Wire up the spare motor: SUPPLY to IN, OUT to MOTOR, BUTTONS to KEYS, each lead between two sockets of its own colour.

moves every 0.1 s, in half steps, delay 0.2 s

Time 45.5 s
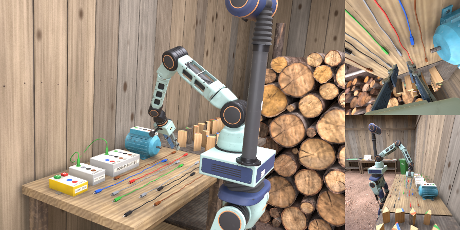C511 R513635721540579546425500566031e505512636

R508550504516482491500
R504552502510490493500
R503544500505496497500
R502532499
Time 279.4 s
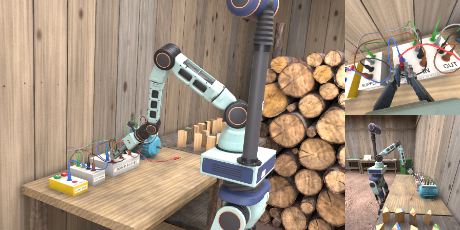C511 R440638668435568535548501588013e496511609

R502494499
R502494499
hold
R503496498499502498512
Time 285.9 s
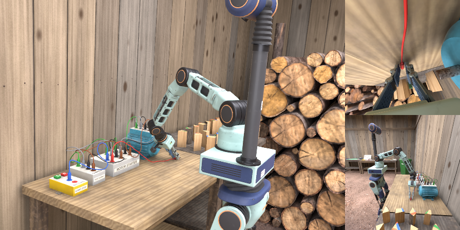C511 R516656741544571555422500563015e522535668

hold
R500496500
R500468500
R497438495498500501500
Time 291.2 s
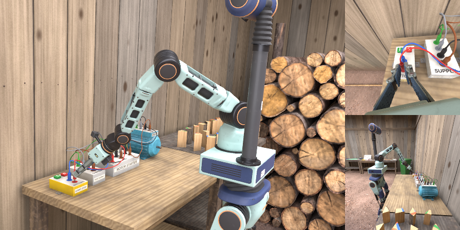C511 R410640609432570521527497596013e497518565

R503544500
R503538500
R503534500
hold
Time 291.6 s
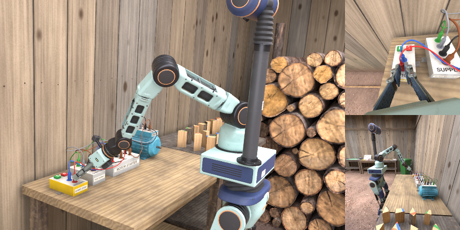C511 R410643609429567522527497596013e496522563

hold
R503514500500500490500
R503498500500500490510
R503494500
hold
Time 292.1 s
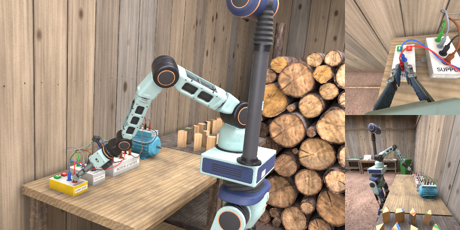C511 R410643609430568522527497596013e496522563

hold
R502498499e502498496
R518484494e515484490
R536466489e528464487
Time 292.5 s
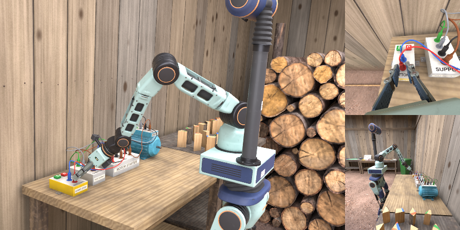C511 R410642609432570522527496596023e496520565

R552448483e544446483
R561440479e556436479
R563436475e565436481
R562434470500500500540e572436480
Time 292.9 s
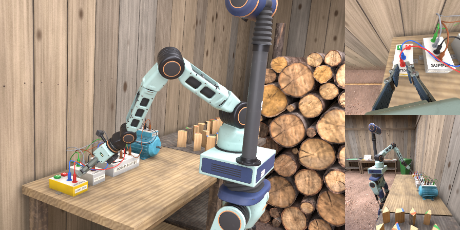C511 R416637607432570522527496596023e502512562

R558436468500500500540
R552440470502500499540
R543452474502500499540
R532466482500500500530
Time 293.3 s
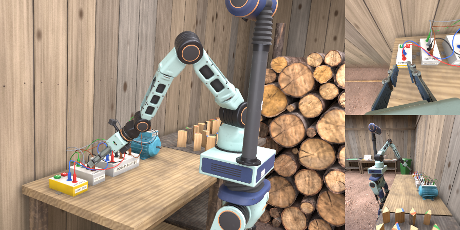C511 R431621600431570521526497596037e518498558

R516482491
hold
hold
hold
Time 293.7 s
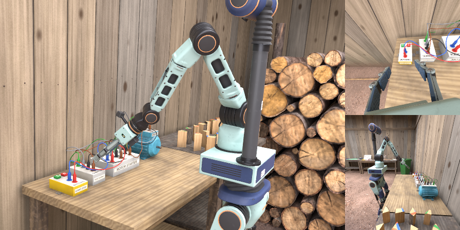C511 R438613596432570521526497596080e529491557

hold
hold
hold
hold
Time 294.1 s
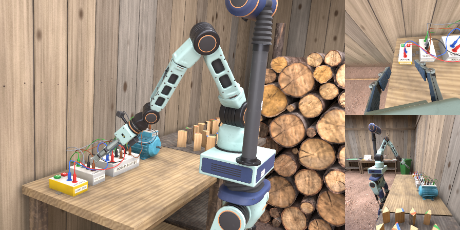C511 R438613596432570521526496596080e529491557

hold
hold
hold
hold
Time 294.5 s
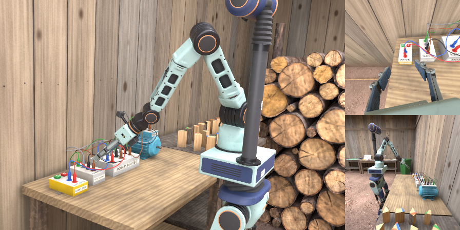C511 R438613596432570521526496596080e528491557

hold
hold
hold
hold
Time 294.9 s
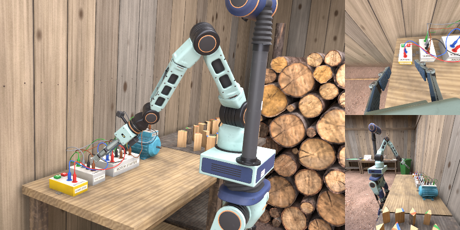C511 R438613596432570521526496596080e528491557

done
